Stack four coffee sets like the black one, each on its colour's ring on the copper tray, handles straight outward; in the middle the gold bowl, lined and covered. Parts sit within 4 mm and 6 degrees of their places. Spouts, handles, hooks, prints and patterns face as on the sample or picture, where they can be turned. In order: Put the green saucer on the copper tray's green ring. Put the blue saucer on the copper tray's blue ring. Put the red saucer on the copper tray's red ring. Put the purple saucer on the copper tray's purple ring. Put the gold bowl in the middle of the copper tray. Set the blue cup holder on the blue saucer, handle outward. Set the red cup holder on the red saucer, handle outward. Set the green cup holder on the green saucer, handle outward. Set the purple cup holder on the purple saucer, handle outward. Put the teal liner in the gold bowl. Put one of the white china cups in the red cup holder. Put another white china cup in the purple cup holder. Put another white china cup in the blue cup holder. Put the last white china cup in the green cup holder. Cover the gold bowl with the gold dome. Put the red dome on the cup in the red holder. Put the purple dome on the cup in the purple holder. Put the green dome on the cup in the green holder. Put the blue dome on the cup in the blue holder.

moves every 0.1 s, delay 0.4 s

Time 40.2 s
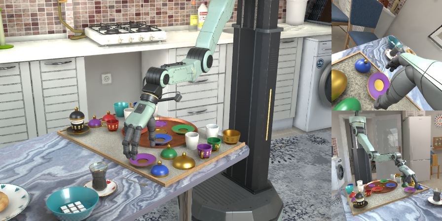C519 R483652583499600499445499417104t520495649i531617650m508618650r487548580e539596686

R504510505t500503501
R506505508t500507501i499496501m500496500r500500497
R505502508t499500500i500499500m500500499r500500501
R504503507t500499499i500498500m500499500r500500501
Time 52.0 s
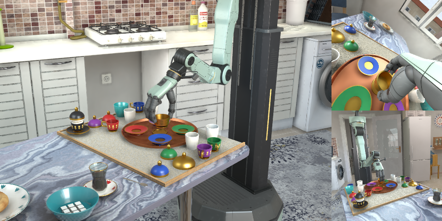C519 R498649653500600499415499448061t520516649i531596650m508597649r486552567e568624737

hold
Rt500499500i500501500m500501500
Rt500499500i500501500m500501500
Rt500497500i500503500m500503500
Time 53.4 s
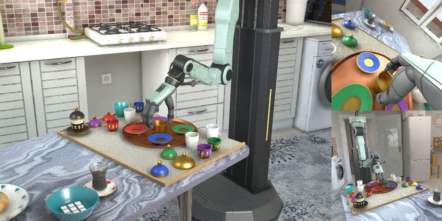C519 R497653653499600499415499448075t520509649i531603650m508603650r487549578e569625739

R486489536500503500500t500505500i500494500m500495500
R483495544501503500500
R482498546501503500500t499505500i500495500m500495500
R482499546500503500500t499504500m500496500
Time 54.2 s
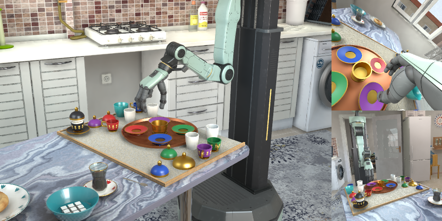C519 R487643678499600499412498453063t519514649i531596650m508597650r487549580e573625745

R482502546501504501500t499500500i500501500m500500501r500500501
R482503545501503501500t500498500m500501500r500500502
R484504541501503500500
R486505535501503500500
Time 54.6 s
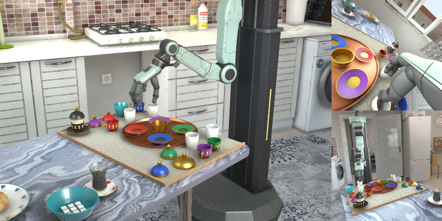C519 R479643698499600499410499457055t520519649i530593650m508594650r487549578e576625747

R491507523501503500500
R495507513
R498505505
R500502501501501501500
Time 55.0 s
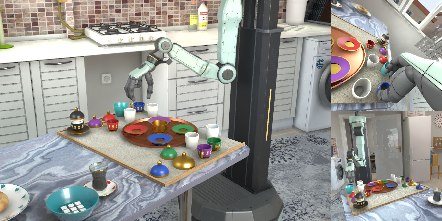C519 R472644717499600499408499461058t520517649i530595650m508595650r487549580e575625747

hold
R500501500500500500500
hold
hold
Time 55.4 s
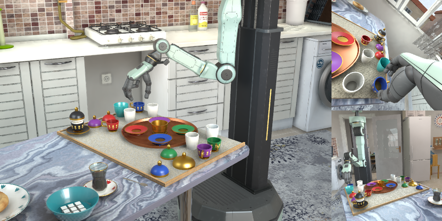C519 R471646720499600500407499463059t520517649i530595650m508595650r487549580e576625747

R500510500
R500519500
R500521500
R500517500t500502500i500499500m500498500
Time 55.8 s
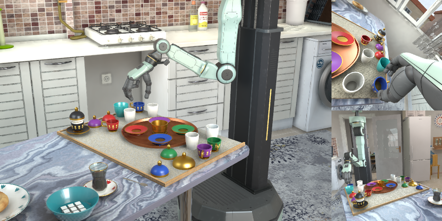C519 R471646720499600500407499463059t520517649i530595650m508595650r487549580e576625747

R500511500t500506500i500495500m500495500
R500506500t500509500i500492500m500491500
Rt500511500i500489500m500490500
R500502500t500502500i500501500m500500499r500500499
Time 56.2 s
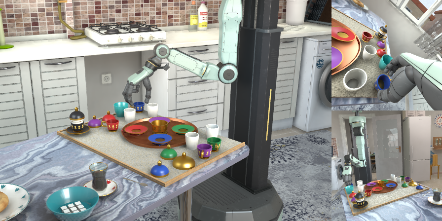C519 R471654720499600500407499463058t520517649i530595650m508595650r487549580e579625747

Rt500505499i500501500m500500499r500500497
Rt501509498i500499499m500499498r500500496
R500500500t501508498
R500497500t500509499i499493499m500493499r500500497
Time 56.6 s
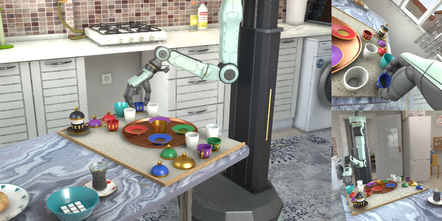C519 R471655720499600500407499463047t520522649i531588650m508588650r487549580e579625748

R500491500r500500497
R500486500r500500497
R500485500i500495499m500495499r500501497
R500487500t501510498m500496499r500501497
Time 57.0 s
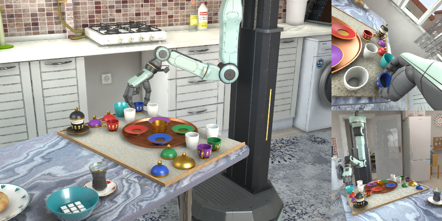C519 R471654720499600500407499463046t520525648i531590650m508590649r487549576e579625747

R500493500
Ri499496500r500501497
hold
hold
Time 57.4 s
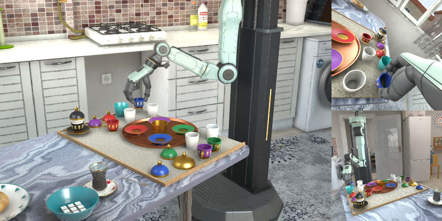C519 R471648720499600500407499463046t520523649i531588650m508588650r487549572e577625747

R500495499500495500500r500501498
R501488496500490500500
R503484489500486500500
R505483481500483500500
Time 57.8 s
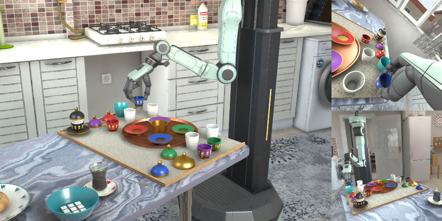C519 R471648720499600500407499463046t520524648i531589650m508589650r487550569e577625747

R507485474500482500500
R509489470500481500500
R509492467500481500500
R509494466500482500500
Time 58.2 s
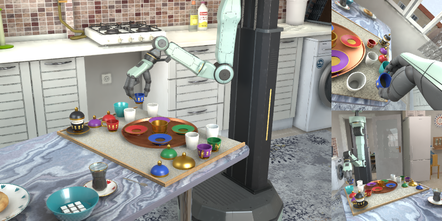C519 R472641716498600500416498445046t520524648i531589650m508589650r486551567e571625746

R510495466500482500500
R510497466500482500500
R510498466499482500500
R510498466499482500500
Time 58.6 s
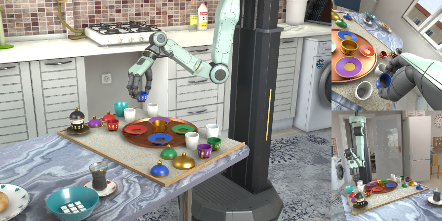C519 R476637701498600500435499424046t520524648i531589650m508589650r486551567e565625745

R509498466499482500500
R509499466500482500500
R510500466500482500500
R510500466499482500500
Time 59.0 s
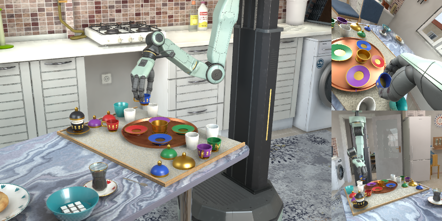C519 R481635686497600500459499409046t520524648i531589650m508589650r486551567e559624741

R510500466499482500500
R510500466499482500500
R509501466499482500500
R509502467500482500500
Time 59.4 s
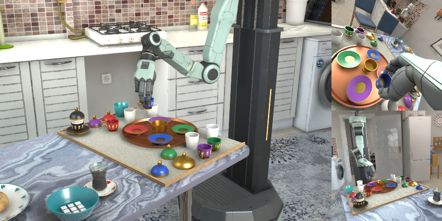C519 R485635671497600500486499401046t520524648i531589650m508589650r486551567e552622735

R510502467500482500500
R510503466499482500500
R510505466499482500500
R509506467499482500500
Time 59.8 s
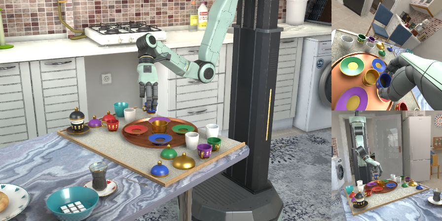C519 R489635656497600499514500401046t520524648i531589650m508589650r486551567e545619727

R509509467499482500500
R509512469499482500500
R508517474499482500500
R505521480499483501500
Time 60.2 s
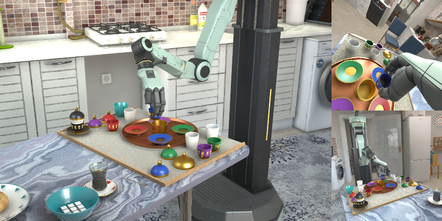C519 R494637641497600498541499409046t520524648i531589650m508589650r486551567e539614718

R503521489499485501500
R501518496499488500500
R500516500499494500500
R500514500t500507499i499496499m500496499
